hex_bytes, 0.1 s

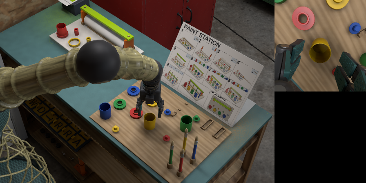R 51 1296 1092, 0 100 0, 100 0 -9, 70. Base. Camera 1407, 0 73 68, 100 0 0

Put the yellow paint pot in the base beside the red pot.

7FD7FE83D800800800610800800800
